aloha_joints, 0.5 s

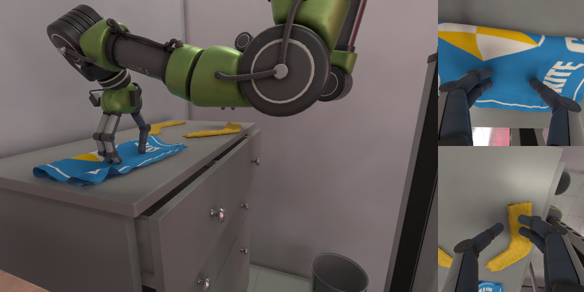R joints 14 2 120 22 -87 151, 498 -284 266, 0 0 -100, -94 -35 -1, 24, tips 0 -21 145, 12 20 147, -12 20 147. L joints 9 7 102 42 -108 98, 499 217 198, 0 0 -100, 7 -100 0, 62, tips 0 40 145, 12 -39 146, -12 -39 146. Torso joints 741. Base. Camera 90 542 328, 47 -85 -24, -88 -48 -2
[0.160, 0.117, 1.785, 0.733, -1.878, 1.717, 0.49, 0.000, 0.040, 0.145, 0.012, -0.039, 0.146, -0.012, -0.039, 0.146, 0.246, 0.033, 2.094, 0.376, -1.521, 2.642, 0.19, 0.000, -0.021, 0.145, 0.012, 0.020, 0.147, -0.012, 0.020, 0.147, 0.741, 0.000, 0.000, 0.000]

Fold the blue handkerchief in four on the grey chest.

[0.161, 0.117, 1.774, 0.733, -1.872, 1.711, 0.41, 0.000, 0.035, 0.145, 0.012, -0.034, 0.146, -0.012, -0.034, 0.146, 0.244, 0.036, 2.091, 0.375, -1.521, 2.643, 0.19, 0.000, -0.020, 0.145, 0.012, 0.019, 0.147, -0.012, 0.020, 0.146, 0.741, 0.000, 0.000, 0.000]
